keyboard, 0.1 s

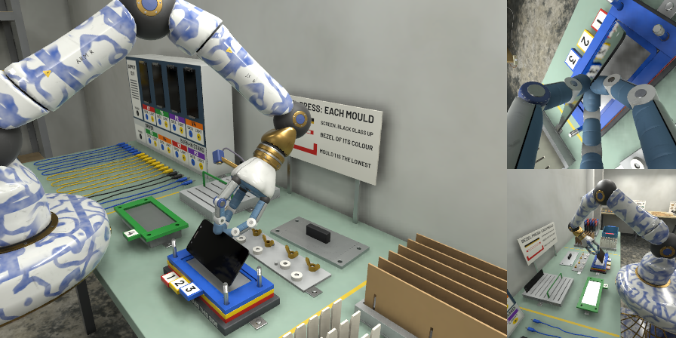R -65 362 638, -55 72 -43, 56 70 45, 0, tips 0 -9 146, 5 4 145, -6 4 145. Base. Camera 473, -1 35 94, 100 2 0

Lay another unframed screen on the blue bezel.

> a1 f2 s1 z5
